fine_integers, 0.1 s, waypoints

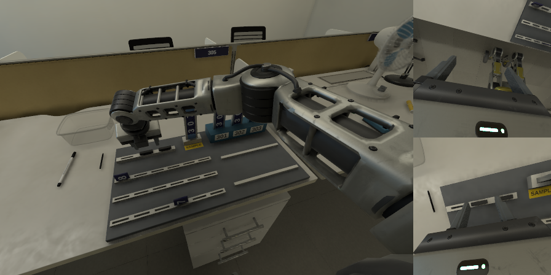R 561 42 71, 41 0 -91, 0 -100 0, 56. L 280 320 303, 0 0 -100, 0 -100 0, 110. Base. Head -18 42. Camera 120 -26 460, 71 -23 -67, -31 -95 0
56085,4196,7139,30679,-13,6532,5570,27962,32044,30344,-31410,-1,-3,11000,0,0,0,-3132,7339

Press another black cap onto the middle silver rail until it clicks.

56767,5102,6092,30635,36,6817,5570,27982,32011,30325,-31415,0,1,11000,30,6,12,-3127,7335
